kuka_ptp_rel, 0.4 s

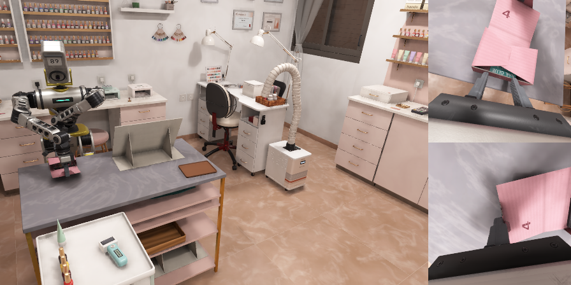R joints 91 4 -111 46 -77 73 -52, 589 -57 43, 6 1 -100, -100 -5 -6, 0. L joints 102 -9 -118 119 -124 81 -34, 331 -60 46, 59 -5 -81, 11 -99 13, 49. Torso joints 364. Base. Camera 2180 -104 898, -78 47 -41, 49 87 6

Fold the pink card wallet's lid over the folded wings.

R: PTP_REL {A1 2.02, A2 -1.40, A3 2.67, A4 -4.30, A5 5.48, A6 11.79, A7 -3.30}
L: GRIP(48.7)
